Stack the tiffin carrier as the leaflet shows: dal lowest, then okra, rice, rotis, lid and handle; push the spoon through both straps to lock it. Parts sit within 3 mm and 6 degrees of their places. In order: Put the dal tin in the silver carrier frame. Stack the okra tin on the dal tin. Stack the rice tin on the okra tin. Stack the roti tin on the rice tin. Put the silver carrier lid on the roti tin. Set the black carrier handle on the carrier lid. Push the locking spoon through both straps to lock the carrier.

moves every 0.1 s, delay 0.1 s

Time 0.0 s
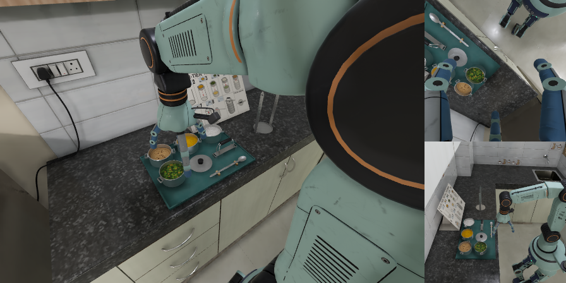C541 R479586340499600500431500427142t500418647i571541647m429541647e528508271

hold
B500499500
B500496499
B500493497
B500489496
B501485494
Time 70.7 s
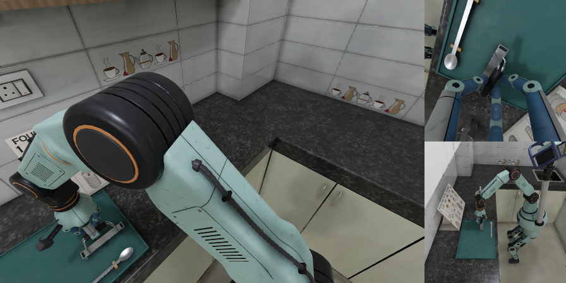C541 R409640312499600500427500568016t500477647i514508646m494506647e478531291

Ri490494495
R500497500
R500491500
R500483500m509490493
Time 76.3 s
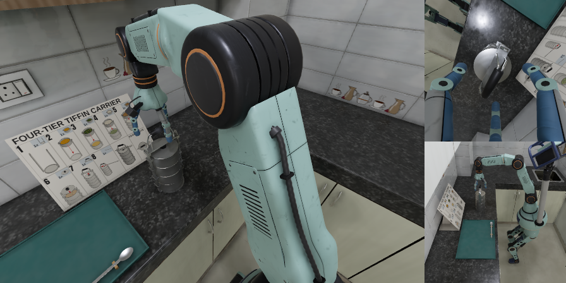C541 R455591370499600501431499572122t500429650i560535651m443534652e506520301

Rt500496498m492504497
Rt500498499i502501499
R500499500t500504500i496497500m504498500
R500493500t500514500i490494500m510494500
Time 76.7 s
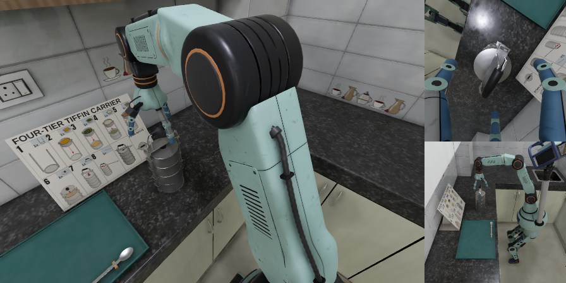C541 R455591370499600501431499572142t500419647i570541647m430541647e506520301

R499486499t500512500
R498481493t500509499i491495499m508495499
R496478485500498500500t500505499i491495499m508495499
R491482470500491500500t500505500i491495500m509495500
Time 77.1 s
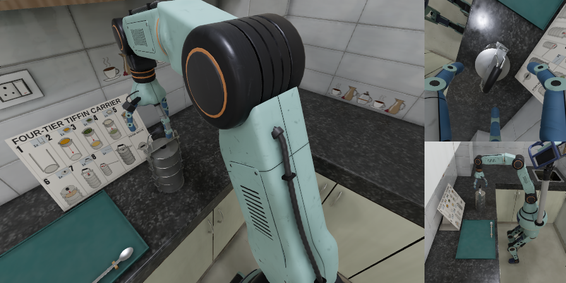C542 R455585369499600501431499572121t500432647i560534647m440534647e507519300

R486489457499485499500t500505500i490494500m510494500
R485497450499482499500t500507500i490494500m510494500
R485504449500480500500t500508500i490494500m510494500
R485516448500479500500t500508500i490494500m510494500
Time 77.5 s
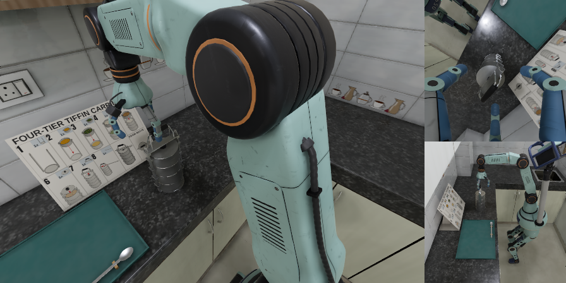C541 R449581350500600501416499554096t500440647i546527647m453527647e511514288

R485527450499479500500t500508500i490494495m510494496
R486536452499478500500t500508500i490494492m510494492
R487540456499478500500t500508500i489493487m511494488
R488544460499478500500t500511495i490494490m510494489
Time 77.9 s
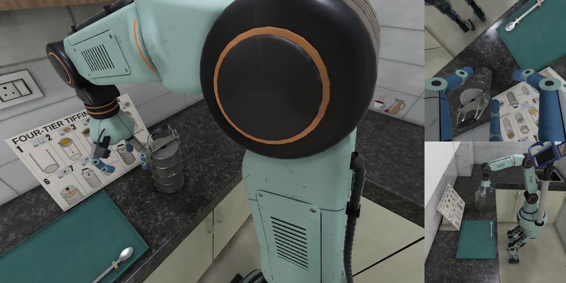C541 R442593329500600501403500525069t500450647i533519641m466519641e513512283

R489547462499478500500t500512492i496498494m504498494
R490549463499478501500t500512489i497499498m503498497
R490549465499478501500t500512490i498499499m499501499
R491550468499480500500t500507499i495497498m503498498
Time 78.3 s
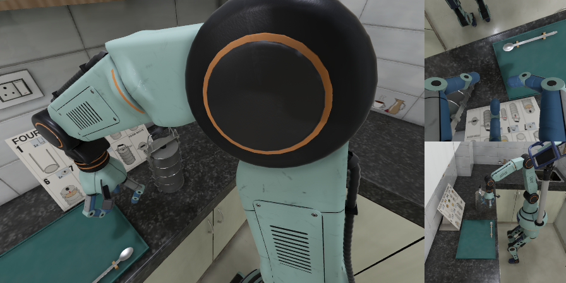C541 R437614312500600501400500492048t500465637i526515633m473515633e508514283

R492551470499482500500t500497504i499499500m502499500
R493549476499488501500t500498500
R495544483t500501495
R498533489t500504494
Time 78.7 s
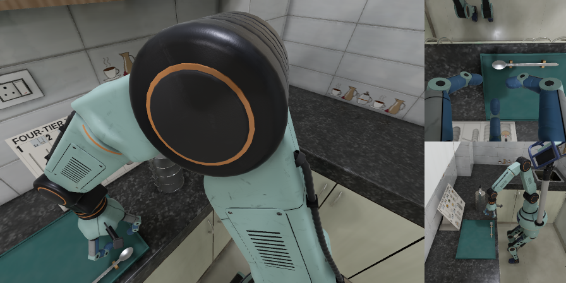C541 R434635301500600500405500470044t500467637i524514633m475514633e496518284

R499520495t500501499i498499499m503499499
R500509499t500503499i494497497m506497497
Rt500499500i499500499m501499499
Rt500504498i497498499m503498499
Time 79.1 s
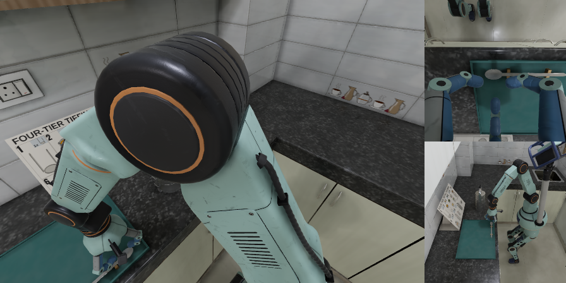C541 R433643299500600500405500470037t500470633i522512631m478513631e493520285

R500500500t500501500i504502502m496502502
R500502500t500501500
R501507500500501500500
R502513500
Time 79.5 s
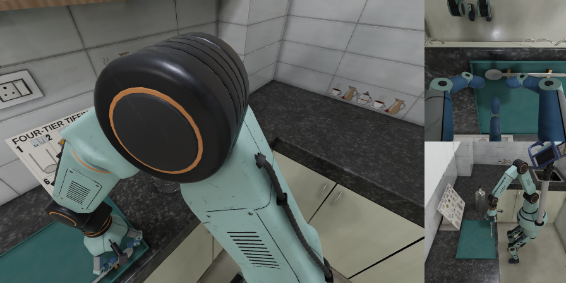C541 R433645299500600500404499471041t500471633i524514633m475514633e492520285

R501521500
R501525500
R501524500
R500518500
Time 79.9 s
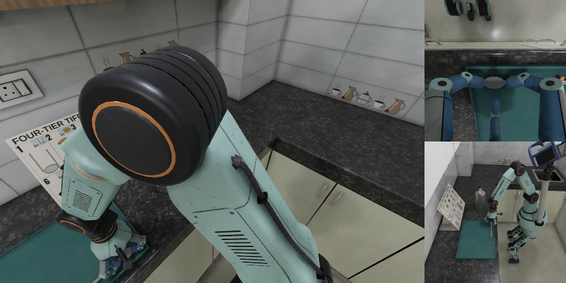C541 R434653299500600500404500471041t500471633i525514633m475514633e488523286

R500509500
hold
hold
R500500500t500506500i495498500m504498500
hold
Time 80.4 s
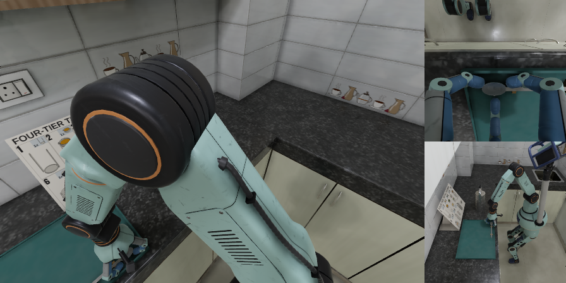C541 R434657299500600500404499471041t500471633i525514633m475514633e485525287

Ri495497500m505497500
Rt500503500i496497500m505497500
Rt500502500i497498500
Rt500499500m501500500
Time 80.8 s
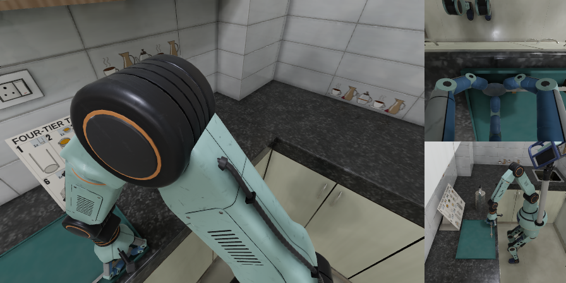C541 R434657299500600500404499471030t500477633i520511633m480512633e485525287

Rt500500499i498499499m503498498
Rt500501498i497498498m504497497
Rt500503499i496498498m505497498
Rt500502499i497499498m503498498
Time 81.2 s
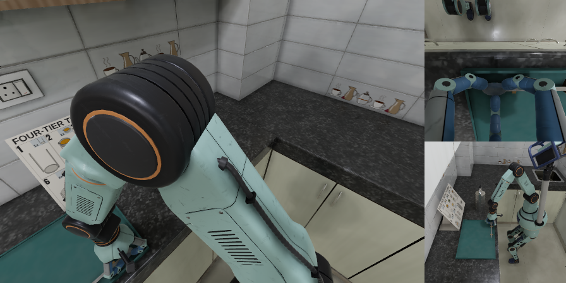C541 R434657299500600500404499471028t500477632i518510632m481511632e485525287

R500498500i497499499
R500492500
R500483500
R501468501
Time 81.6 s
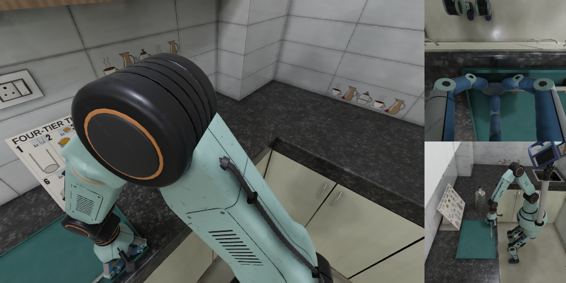C541 R434654299499600500404499471027t500477632i518510633m481511632e487524286

R503455504
R508447510
R514444517500500499500i497498498m504498498
R521445524t500502499i496498498
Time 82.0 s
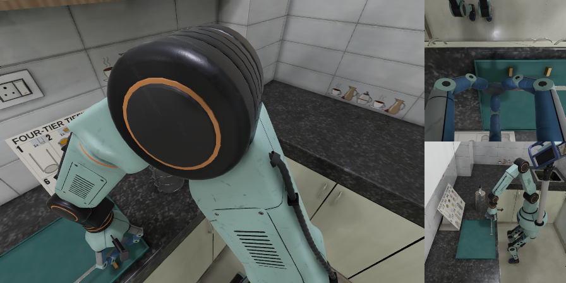C541 R436634302499600500404499471027t500477632i518510633m481511632e503515283

R525449529
R529455532
R531459535
R535465540
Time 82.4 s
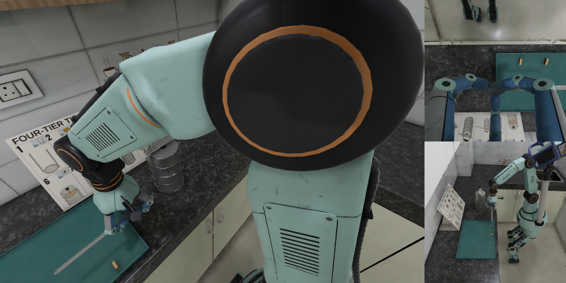C541 R448613314499600500404499471027t500477632i518510633m481511632e518510279

R537471544
R538480546
R539487548
R541493551
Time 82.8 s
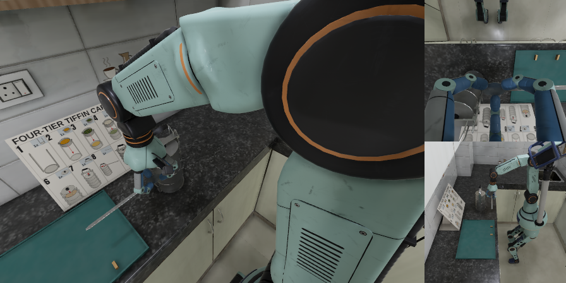C541 R462603330499600499404499471027t500477632i518510633m481511632e523509277

R541498551
R541501550
R541502550500500499500
R541502550
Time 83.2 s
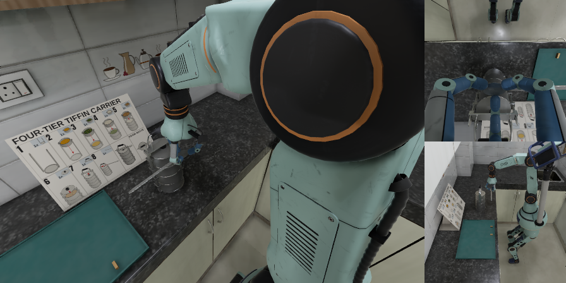C541 R482600354499600499404499471027t500477632i518510633m481511632e521511284

R540503551
R541503551
R540503552
R535504554
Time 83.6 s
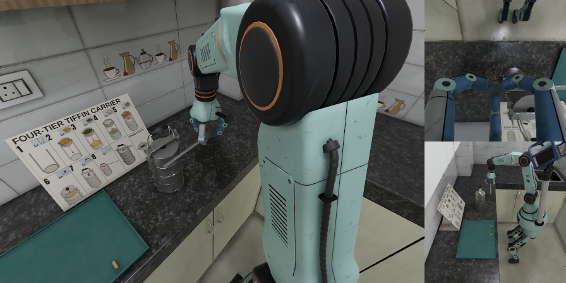C541 R497601372499600499404499470027t500477632i518510633m481511632e520513294

R528506557
R515507559
R503508557
R489509551
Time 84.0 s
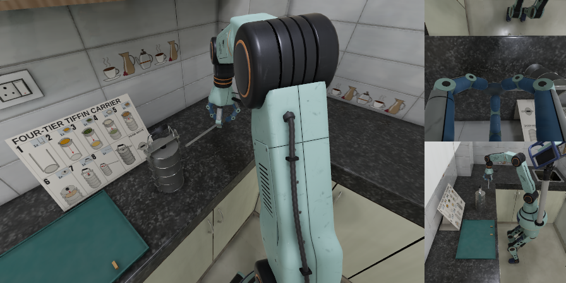C542 R508602399500600499404499470027t500477632i518510633m481511632e520526319

R479509544
R478508530
R484506517
R492503507i496498497m503498499
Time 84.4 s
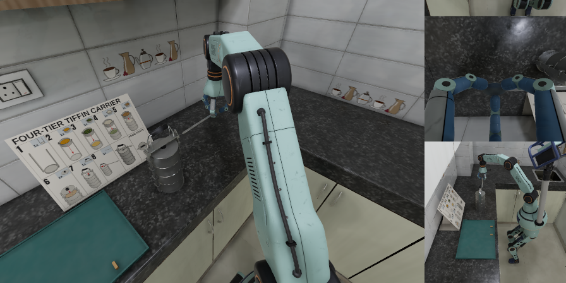C542 R501605415500600499404500470027t500477632i518510633m481511632e516537331

R498501502t500501500
hold
hold
R499499498500500501500i497499498
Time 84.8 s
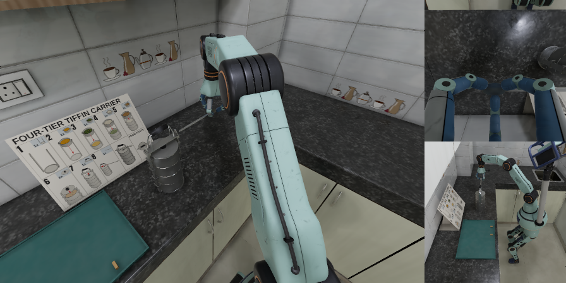C541 R500605416500600500404500470027t500477633i517510632m481510633e516538332

R498498496499499502500
R496498495
R495500494
R494500493
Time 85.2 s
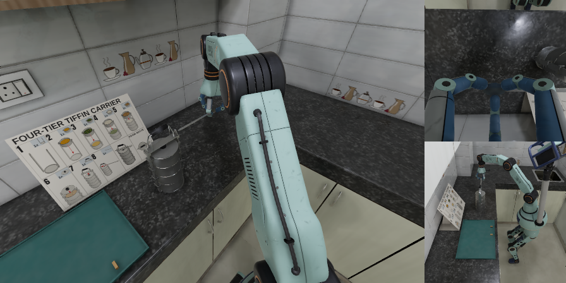C541 R499605415498600499405498470027t500477633i517510632m481510633e516537331

R494500493
hold
R498500498
Rt500502499m504500498
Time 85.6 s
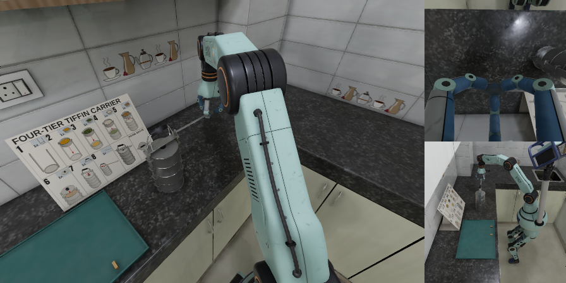C542 R497605412498600499405498470027t500477633i517509632m481510633e515535329

Rt500503499i497499498m505500498
R499500499i497498498
R502500502
R505500505m505499498
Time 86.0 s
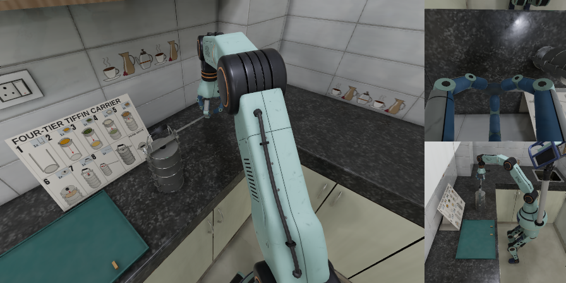C542 R497605412498600499405498470027t500477633i517509632m481510633e515535329

R506500507
R506500507t500502499i497499498m503499498
R504501504
hold
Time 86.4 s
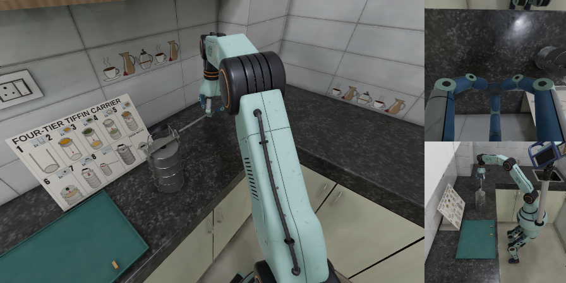C541 R499605415498600499405498470027t500477633i518510632m482511633e516537331

R500500500
hold
R500500500500501499500
R500500500501502499500
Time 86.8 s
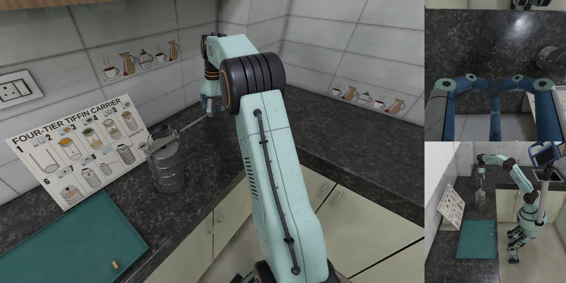C541 R499605415498600499405498470027t500477633i518510632m481511633e516537332

R498499499501502499500
R496499497
R495500494
R494500493
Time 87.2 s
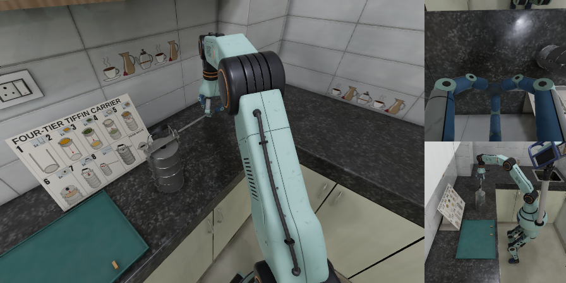C541 R498605414500600500404500472027t500477633i518510632m481511633e516537331

R494499493
hold
hold
hold
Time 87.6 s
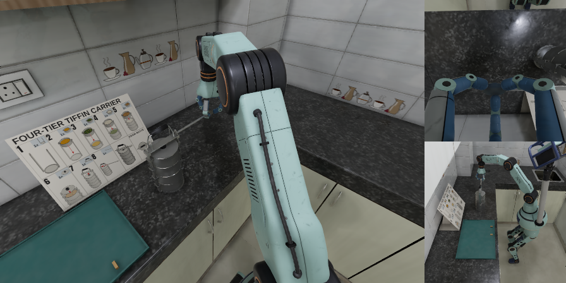C541 R497605412500600500404500472027t500477633i518510632m481511633e515535329

R495500495
R489500488
R482499480
R476499474
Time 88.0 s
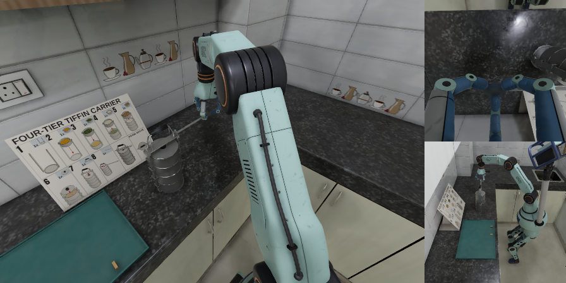C541 R493605409500600500404500472027t500477633i518510632m481511633e514533327

R473499470
R474500470
R479500477
R487500486m503498498
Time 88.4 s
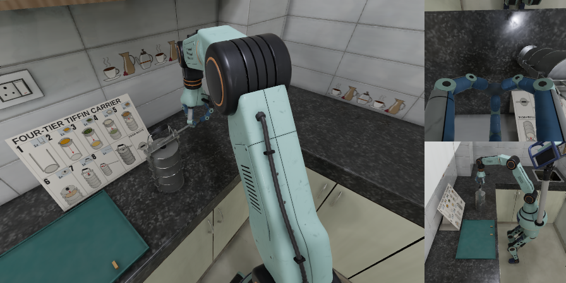C541 R481605396500600500404500472027t500477633i518510632m481511633e511527317

R494499494
R498500498
Rm503498499
hold
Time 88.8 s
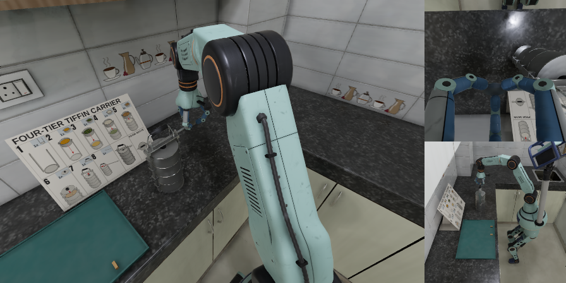C541 R480605394500600500404500472027t500477633i518510632m481511633e510526315

R500500500
R498501498
R496501496
R494501494
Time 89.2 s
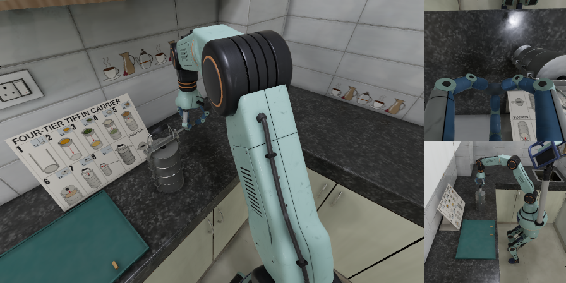C541 R479605393500600500404500472027t500477633i517510632m481511633e510526315

R493500493
R493500492
R494499492
R496499495
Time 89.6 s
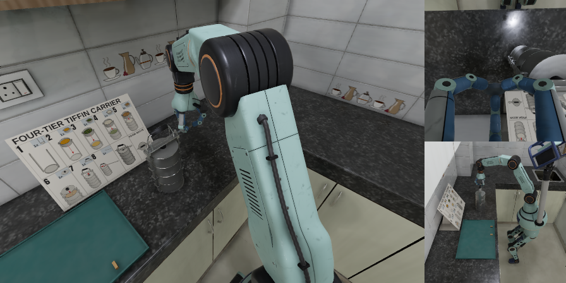C541 R476605390500600500404500472027t500477633i517510632m481511633e509525313

hold
R500501500500500500500
hold
R499500499
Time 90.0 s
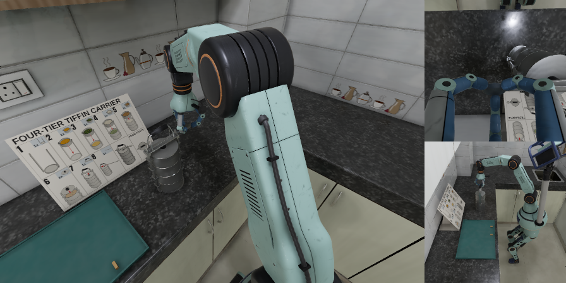C542 R476605390500600500404500472027t500477633i517510632m481511633e509525313

R496499496
R493500493
R492500491
R492500491i498499499m503498498
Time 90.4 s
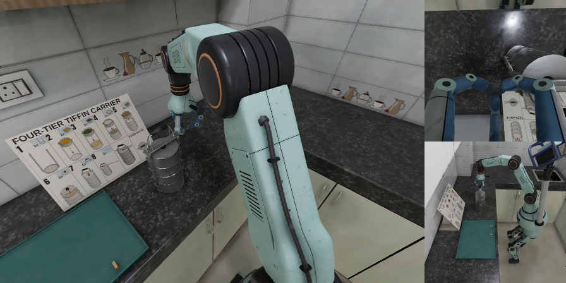C541 R473605387500600500404500472027t500477633i517510632m481511633e509524311

R495499494
R498499498
hold
hold
Rt500501500i499500500m502499499
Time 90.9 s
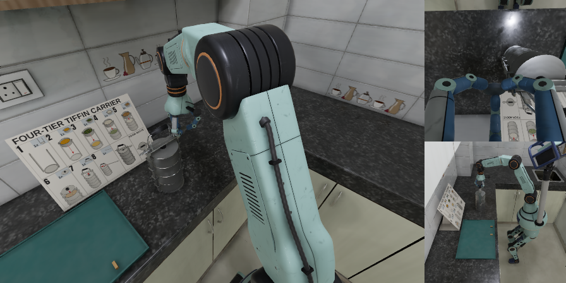C541 R472605385500600500404500472027t500477633i518510632m482511633e508523310

Rt500499500i499500500m501500500
Rt500498500i502501500m498501500
Rt500495500i504502500m496502500
Rt500494500i508505500m493504500
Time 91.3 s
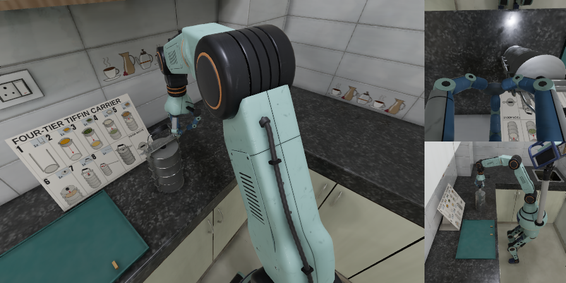C541 R472605386500600500404500472029t500476633i518510633m481511633e508523310

Ri506504500
hold
hold
R500497500
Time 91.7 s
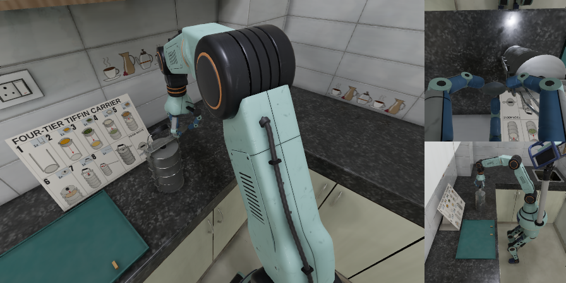C541 R472605386500600500404500472042t500471633i525514633m475515633e508523310

R500491500
R504483502
R509475505
R516470508
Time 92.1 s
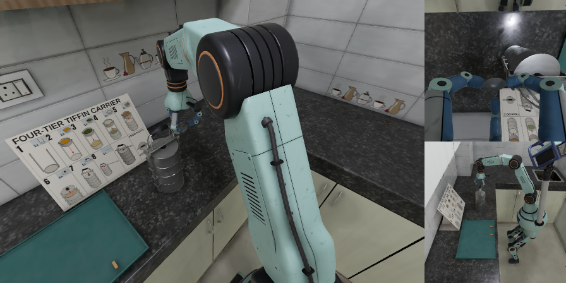C541 R474598386500600500404500472043t500471633i525514633m474515633e510523309

R522469510
R522474510
R516483507
R509491504
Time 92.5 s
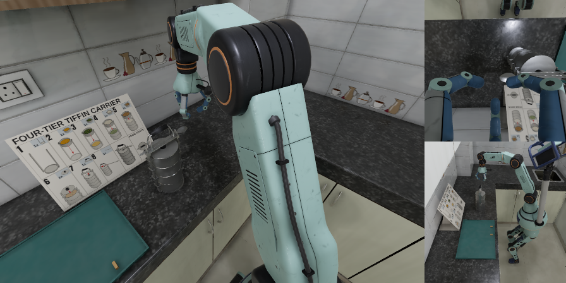C541 R481588390499600500404499472043t500471633i525514633m474515633e512522310

hold
hold
R500500500
hold
